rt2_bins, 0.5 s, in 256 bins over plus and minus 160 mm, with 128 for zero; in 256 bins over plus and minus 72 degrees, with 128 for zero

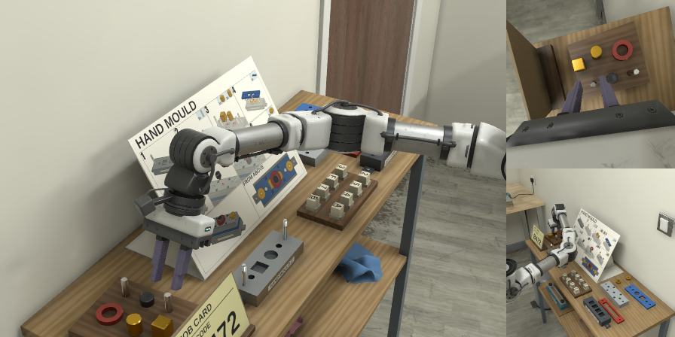R 653 568 94, -5 45 -89, 100 10 0, 32. Camera 8 1189 894, 50 -67 -55, -81 -59 -1

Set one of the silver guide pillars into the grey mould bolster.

0 130 128 117 129 127 127 181
